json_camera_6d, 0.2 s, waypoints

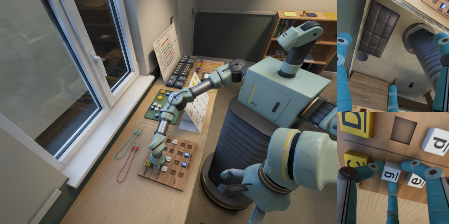R -68 345 1023, -3 69 72, 81 44 -39, 35, tips 0 -26 146, 22 12 147, -22 12 147. L 209 228 412, 6 68 73, -59 -57 58, 142, tips 0 82 147, 71 -41 147, -71 -41 147. Base. Camera 1820, -6 -68 -73
{"right": {"position": [-0.068, 0.345, 1.023], "rotation": [0.592, -0.571, 0.570, 0.806, 0.444, -0.392], "gripper": 0.035, "thumb": [0.000, -0.026, 0.146], "index": [0.022, 0.012, 0.147], "middle": [-0.022, 0.012, 0.147]}, "left": {"position": [0.209, 0.228, 0.412], "rotation": [-0.808, 0.461, -0.367, -0.586, -0.568, 0.578], "gripper": 0.142, "thumb": [0.000, 0.082, 0.147], "index": [0.071, -0.041, 0.147], "middle": [-0.071, -0.041, 0.147]}, "base": [0.000, 0.000, 0.000]}

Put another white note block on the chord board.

{"right": {"position": [-0.068, 0.342, 1.020], "rotation": [0.591, -0.570, 0.570, 0.806, 0.444, -0.392], "gripper": 0.041, "thumb": [0.000, -0.029, 0.146], "index": [0.025, 0.014, 0.147], "middle": [-0.025, 0.014, 0.147]}, "left": {"position": [0.209, 0.228, 0.412], "rotation": [-0.808, 0.460, -0.367, -0.586, -0.568, 0.578], "gripper": 0.142, "thumb": [0.000, 0.082, 0.147], "index": [0.071, -0.041, 0.147], "middle": [-0.071, -0.041, 0.147]}, "base": [0.000, 0.000, 0.000]}
